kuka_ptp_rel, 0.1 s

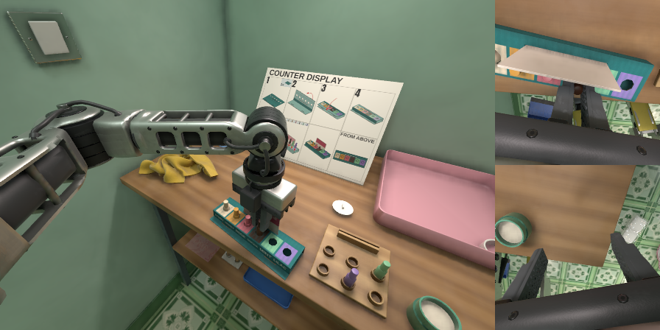R joints 99 87 -84 127 -80 102 -144, 309 -345 125, 0 1 -100, 10 -100 -1, 76. L joints 87 29 -86 110 -91 93 -125, 387 70 59, 0 0 -100, -42 -91 0, 10. Torso joints 330. Base. Camera 124 24 399, 78 22 -59, 27 -96 0

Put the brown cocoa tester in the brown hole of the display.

L: PTP_REL {A1 -0.27, A2 0.01, A3 -0.22, A4 -0.02, A5 -0.34, A6 -0.25, A7 -0.03}
L: GRIP(0.0)
